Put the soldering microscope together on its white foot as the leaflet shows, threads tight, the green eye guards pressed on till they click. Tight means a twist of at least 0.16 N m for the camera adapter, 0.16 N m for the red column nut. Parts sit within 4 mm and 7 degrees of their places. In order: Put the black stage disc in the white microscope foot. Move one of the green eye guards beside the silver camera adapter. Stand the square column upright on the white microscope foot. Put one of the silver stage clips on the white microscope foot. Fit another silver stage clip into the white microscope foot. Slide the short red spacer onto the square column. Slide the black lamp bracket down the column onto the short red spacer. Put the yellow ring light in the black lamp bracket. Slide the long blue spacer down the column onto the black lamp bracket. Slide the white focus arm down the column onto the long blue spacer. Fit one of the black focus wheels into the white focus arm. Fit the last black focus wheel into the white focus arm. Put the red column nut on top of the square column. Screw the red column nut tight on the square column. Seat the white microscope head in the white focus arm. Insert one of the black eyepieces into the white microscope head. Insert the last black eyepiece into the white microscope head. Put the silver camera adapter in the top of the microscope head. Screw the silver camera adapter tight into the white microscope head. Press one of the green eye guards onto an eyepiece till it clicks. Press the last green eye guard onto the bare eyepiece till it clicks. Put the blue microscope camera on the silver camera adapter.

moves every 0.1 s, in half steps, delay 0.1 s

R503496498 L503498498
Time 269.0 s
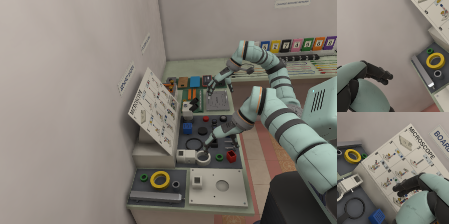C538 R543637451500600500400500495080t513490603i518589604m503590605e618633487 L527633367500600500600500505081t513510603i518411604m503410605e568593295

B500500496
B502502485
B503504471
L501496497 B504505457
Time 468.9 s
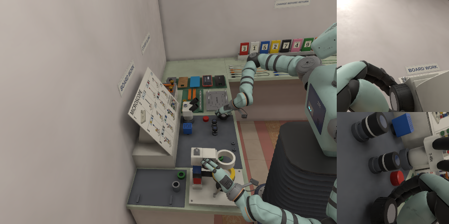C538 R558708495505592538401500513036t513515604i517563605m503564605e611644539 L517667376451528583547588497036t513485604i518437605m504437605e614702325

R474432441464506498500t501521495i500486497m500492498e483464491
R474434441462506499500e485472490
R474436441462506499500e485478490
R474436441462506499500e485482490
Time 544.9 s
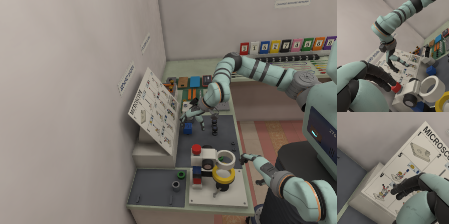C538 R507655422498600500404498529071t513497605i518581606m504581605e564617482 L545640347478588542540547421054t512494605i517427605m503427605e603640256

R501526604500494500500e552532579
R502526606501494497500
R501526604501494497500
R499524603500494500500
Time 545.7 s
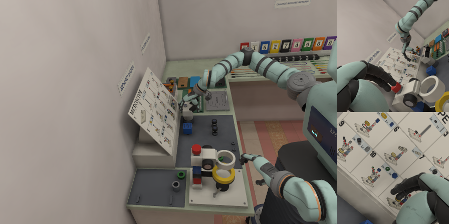C538 R507668467499600499402499519071t513497605i518581606m504581605e590624509 L545640347478588542540547421054t512494605i517427605m503427605e603640256

R500526602502494499500
R500526602500494500500
R502526601500494500500
R502526597501494502500
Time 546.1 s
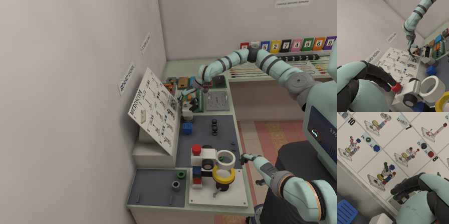C538 R507674490500600500401500514071t513497605i518581606m504581605e600623513 L545640347478588542540547421054t512494605i517427605m503427605e603640256

R502526585501494502500
R501530553
R502532522
R502520503502500499500
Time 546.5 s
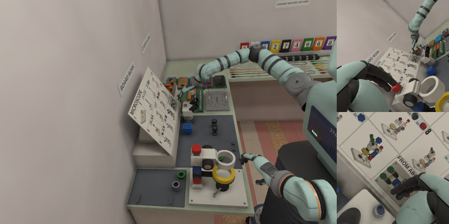C538 R506682503499600500401499511071t513497605i518581606m504581605e602625514 L545640347478588542540547421054t512494605i517427605m503427605e603640256

R503506498
hold
hold
R502496499
hold
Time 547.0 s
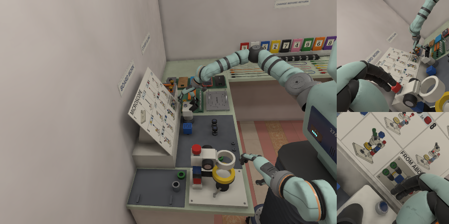C538 R507683503500600500401500511071t513497605i518581606m504581605e602625514 L545640347478588542540547421054t512494605i517427605m503427605e603640256

R501508497t500504500i500496500m500495500
R498530497
R498540497500502500500m500495500
R499534498t500503500i500497500m500495500
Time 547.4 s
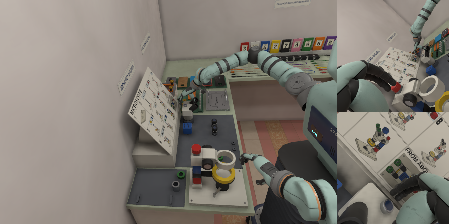C538 R506689502500600500401500512064t513501605i518577606m504577605e600628514 L545640347478588542540547421054t512494605i517427605m503427605e603640256

R501522497t500503500i500497500m500495500
R502508499t500503500i500497500m500495500
Rt500503500i500497500m500495500
Rt500503500i500497500m499500500
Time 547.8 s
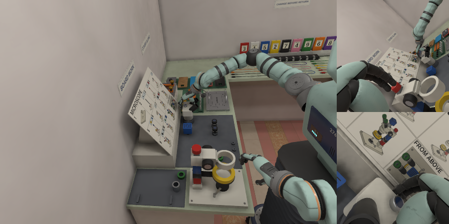C538 R506692502500600500401500512057t513504605i518574606m504573605e599629514 L545640347478588542540547421054t512494605i517427605m503427605e603640256

Rt499503500i500497500m500501500
Rt499498500i500501500
Rt500512500i500493500m500494500
R501496497t502527496i499483498m500489498
R501498495t503539491i499475496m500485497
hold
